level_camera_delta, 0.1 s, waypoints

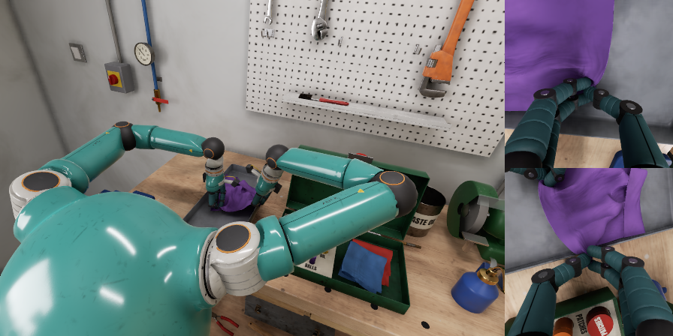R 53 596 698, -17 94 30, 54 -16 83, 0, tips 0 -6 143, 12 6 145, -12 5 144. L -95 645 721, 3 100 -1, -27 0 -96, 0, tips 0 1 142, 12 -5 145, -12 -3 144. Base. Camera 665, 3 55 83, 100 -5 0

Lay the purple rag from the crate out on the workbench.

R500500500499500499500t500513493i500488495m500489495 L500499500499500499500t500488493i500511495m500510495 B501500500
